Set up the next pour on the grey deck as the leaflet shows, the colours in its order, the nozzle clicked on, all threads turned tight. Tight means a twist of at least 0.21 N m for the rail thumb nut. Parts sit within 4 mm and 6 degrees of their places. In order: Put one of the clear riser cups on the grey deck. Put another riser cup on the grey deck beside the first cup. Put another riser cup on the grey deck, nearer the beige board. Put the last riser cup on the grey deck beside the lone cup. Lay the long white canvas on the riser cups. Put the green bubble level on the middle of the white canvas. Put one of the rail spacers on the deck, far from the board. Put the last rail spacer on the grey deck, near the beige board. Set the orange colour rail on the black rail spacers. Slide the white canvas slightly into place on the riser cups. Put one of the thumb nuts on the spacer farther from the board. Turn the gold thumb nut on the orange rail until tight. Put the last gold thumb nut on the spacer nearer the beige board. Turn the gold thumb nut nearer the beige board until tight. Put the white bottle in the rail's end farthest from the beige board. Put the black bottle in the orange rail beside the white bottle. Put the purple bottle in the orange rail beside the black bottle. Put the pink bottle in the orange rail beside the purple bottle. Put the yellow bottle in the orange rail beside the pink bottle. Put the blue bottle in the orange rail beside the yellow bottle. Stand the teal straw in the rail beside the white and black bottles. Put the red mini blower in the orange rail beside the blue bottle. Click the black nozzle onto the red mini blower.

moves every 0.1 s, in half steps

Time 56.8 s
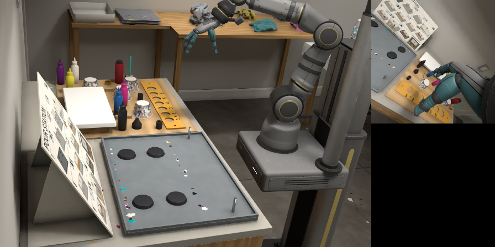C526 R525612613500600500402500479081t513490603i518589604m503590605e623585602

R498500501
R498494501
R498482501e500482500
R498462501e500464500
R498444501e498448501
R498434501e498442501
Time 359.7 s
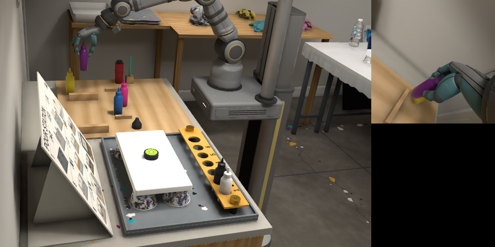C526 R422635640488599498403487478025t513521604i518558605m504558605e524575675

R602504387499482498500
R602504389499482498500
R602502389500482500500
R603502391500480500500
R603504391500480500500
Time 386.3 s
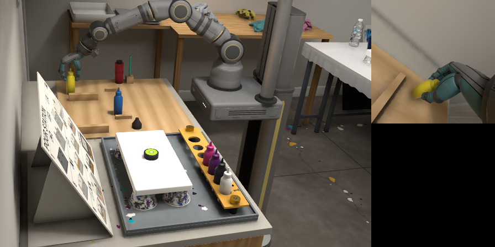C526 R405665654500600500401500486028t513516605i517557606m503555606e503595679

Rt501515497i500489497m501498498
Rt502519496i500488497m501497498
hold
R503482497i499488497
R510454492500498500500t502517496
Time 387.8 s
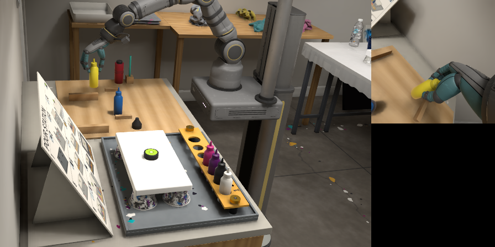C526 R434642623500600500407500462025t513518605i518556606m504555605e523576674

R579460422500482500500
R551474450
hold
R507496495499498498500
hold
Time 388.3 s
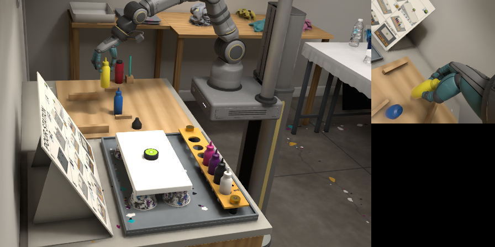C526 R445637613499600500411500455025t513518605i518556606m504555605e529573673

hold
hold
B498502500
R498498501 B491509500
B481520500
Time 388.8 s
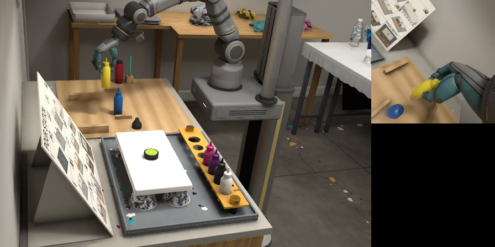C526 R445637613500600500411500455025t513518605i518556606m504555605e530573672

B471531500
B464539500
B458545500
B455548500
B455548500
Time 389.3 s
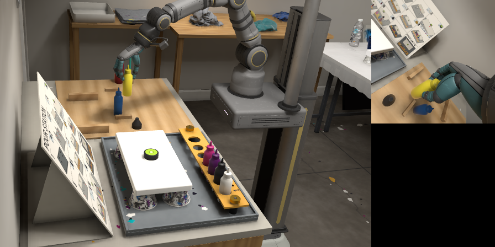C526 R468637598500600500411500455025t513518605i518556606m504555605e552573658

B457545501
B462540501
B470532500
B480522500
B490511500
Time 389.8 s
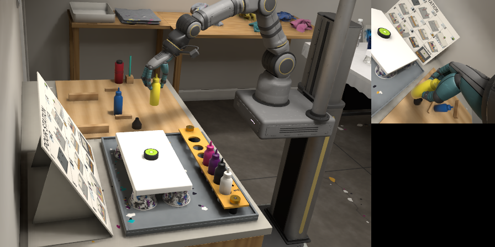C526 R491636585500600500411500455025t513518605i518556606m504555605e574573645

hold
hold
hold
hold
hold
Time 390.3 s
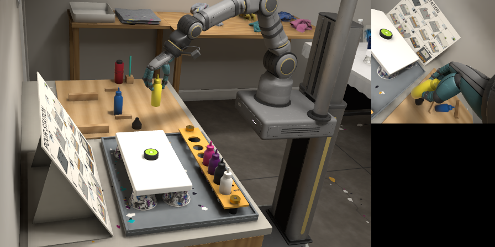C526 R491637585500600500411500455025t513518605i518556606m504555605e575573645

hold
R523506478500494500500t504522494
R549512450500488500500
R577520422500482500500
R591526408500478500500
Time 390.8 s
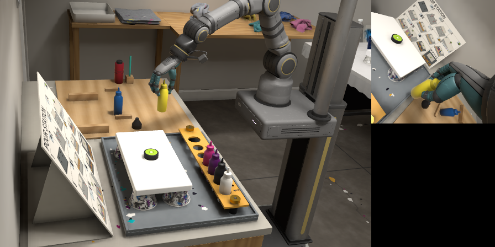C526 R498639577500600500414500450025t514518605i518556606m504555605e576573644

R597528403500478500500
R600530400500476500500
R600530400499476498500
R600530400499476498500t501523493
R600530400499476498500
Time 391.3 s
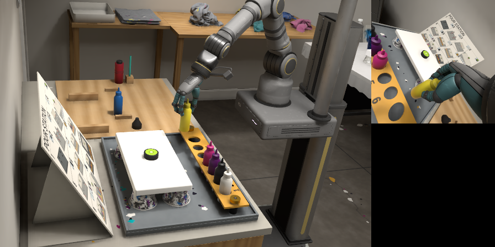C526 R518645558500600500423500437025t514518605i518556606m504555605e579573638

R597532403498478501500
R582536418498480501500
R564540438498484501500
R537530464
R519518484
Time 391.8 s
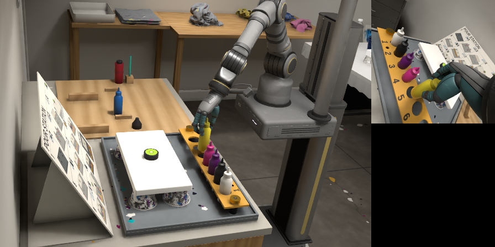C526 R531652544500600500430500428025t514518605i518556606m503555605e581576630

hold
hold
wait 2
R498502501497500499500
R496504501494500500500
R496510501
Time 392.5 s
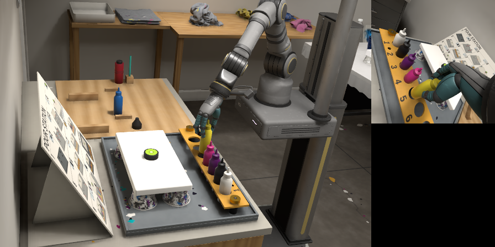C526 R532653543500600499431499428025t514518605i518556606m503555605e581576630

R496514501
R499516503
R499520503
R499526503
R499532503
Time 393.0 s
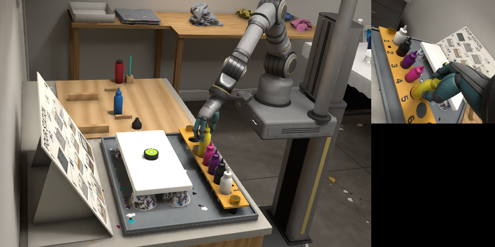C526 R532656543500600497431498428025t514518605i518556606m503555605e581577629

R499538503
R499538503
R501532502
R500522500
hold
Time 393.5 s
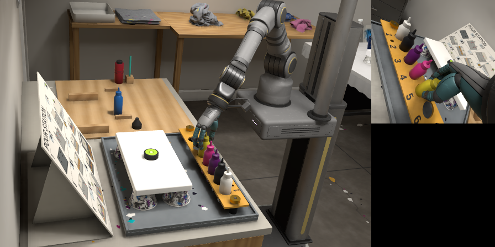C526 R532663543500600497431498428025t514518605i518556606m503555605e580579626

R499504503
hold
R499500503
hold
hold
Rt500511498i500491498m500497499
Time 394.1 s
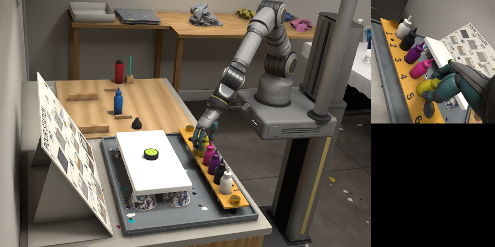C526 R532664543500600497431498428025t514518605i518556606m503555605e580579626

Rt500499500i500499500m500499500
Ri500501500m500501500
Rt500499500i500502500m500502500
Rt500499500i500502500m500503500
Rt500498500i500503500m500503500
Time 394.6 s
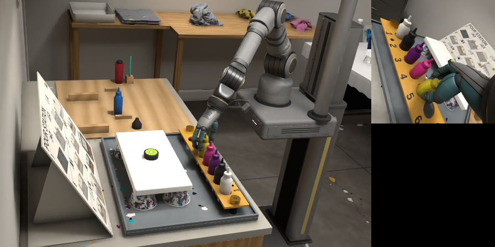C526 R532664543500600497431498428031t513516605i518559606m503558606e580579626

Rt500493500i500509499m500508500
Ri500510499m500510500
Rt500496500i500507499
Ri500502500
hold
Rt500501500
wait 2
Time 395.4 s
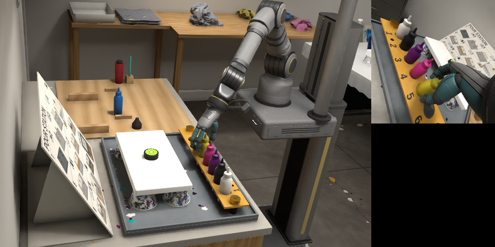C526 R532664543500600497431498428046t513511605i518568606m503568606e580579626

R499482503
R497452503
R484424515500504500500
R463408536500508500500
R439420563502512499500
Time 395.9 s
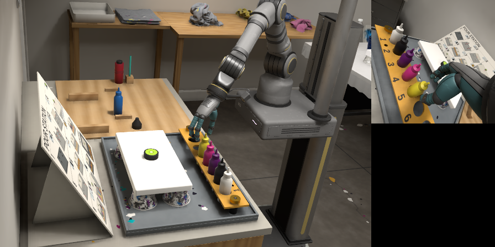C526 R529653546499600497429497430045t513511605i518568606m503568606e581576630

R417446584502516499500
R402472599502518499500
R396488606501520497500
R393494609502522499500
R393496609502522499500
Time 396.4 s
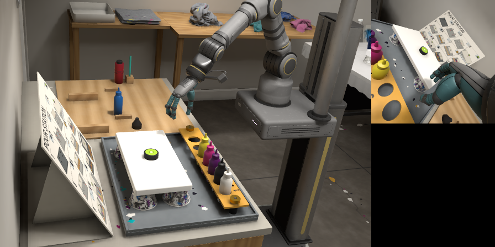C526 R510648565500600498421499439045t513511605i518568606m503568606e578574639

R393496609500522500500
R391496610500522500500
R391496610502522499500
R391496610502522499500
R393496609502522499500
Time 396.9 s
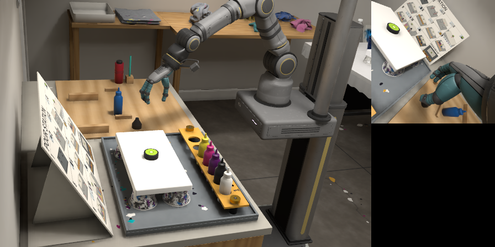C526 R489647585500600499413500451045t513511605i518568606m503568606e572575644

R393496609500522500500
R393496609500522500500
R393496609503522501500
R393496609503522501500
R392498607503522501500
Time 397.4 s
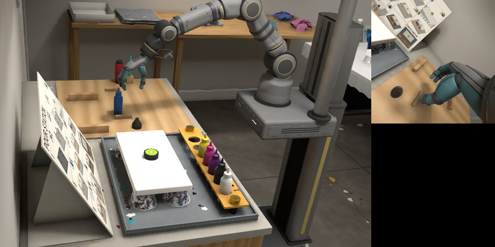C526 R468647606500600500406500465045t513511605i518568606m503568606e562581649

R405508596500520500500
R426528574500514500500
R453534549500510500500
R476528527
hold
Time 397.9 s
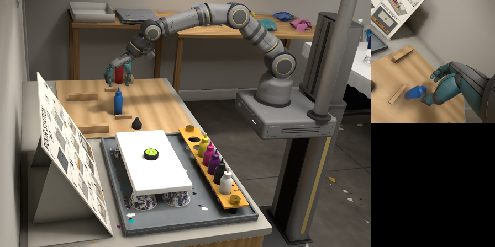C526 R456651618501600500404501473045t513511605i518568606m503568606e554589651

hold
hold
hold
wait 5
R500516500
R502536499
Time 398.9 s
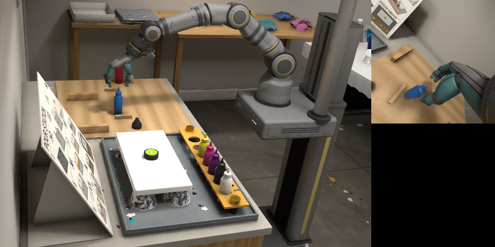C526 R456652618500600500404500473045t513511605i518568606m503568606e554589651

R503554501
R501562502
R501560502
R501554502
R501538502
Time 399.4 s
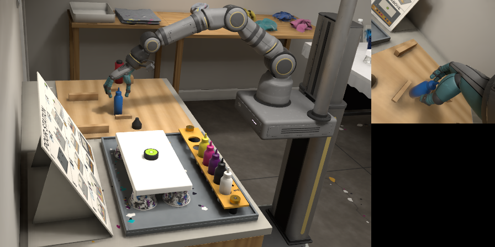C526 R456663618501600500404501473045t513511605i518568606m503568606e552591651

hold
hold
hold
hold
Rt499502500i500497500m500497500
Rt499505500i500495500m500495500
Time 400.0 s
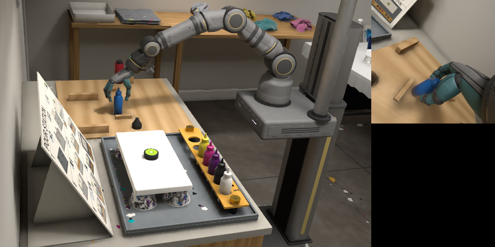C526 R456665618500600500404500473044t513511605i518568606m503568606e551592651

Ri500494500m500494500
Rt500505500i500494500m500494500
Rt500505500i500494500m500494500
Rt500505500i500493500m500494500
Rt500505500i500493500m500494500
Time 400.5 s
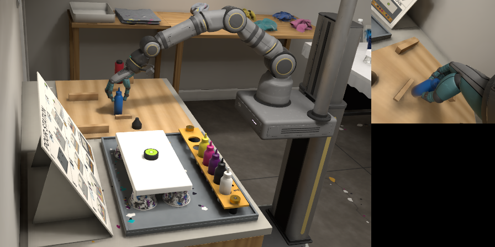C526 R456665618500600500404500473029t512518605i518559606m503559606e551592651

Rt500500499i500498499m500494499
Rt501505499i500495499m500498499
R500500500t501514497i499491498m500497499
Rt502522494i499487496m500496498
Ri499487496
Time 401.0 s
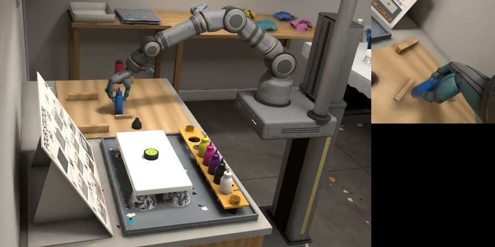C526 R456665618500600500404500473026t512518605i518557606m503556605e551592651

R500494500i499486496m501494498
R502468499
R507440495501498502500t502520495
R531424475501492502500i499484495
R558426451500488500500t502521494m500493497
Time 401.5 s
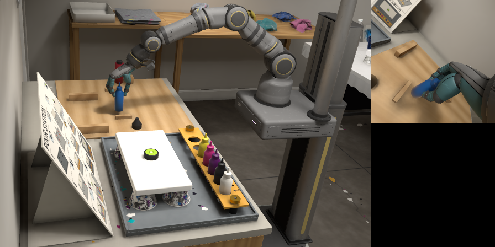C526 R457659617500600500404500472025t512519604i518557606m504556605e553589651

R583446426500482500500t502522494
R599466414500480500500
R607482406500478500500i500484495e556452489
R610490403500476500500
R612492402499476498500
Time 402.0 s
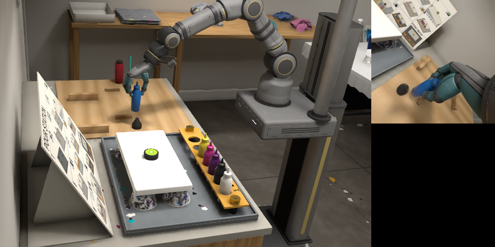C526 R475652601499600500408499460025t512519605i518557606m503556605e564579648

R612494402499476498500
R612494402499476498500
R610494403500476500500
R610494403500476500500
R610494403500476500500
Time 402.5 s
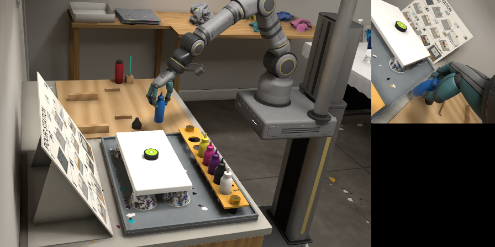C526 R497651582499600500416499446025t512519605i519557606m503556605e574574645

R610494403499476498500
R610492403499476498500
R610492403500478500500
R607494406500478500500
R593506420500480500500
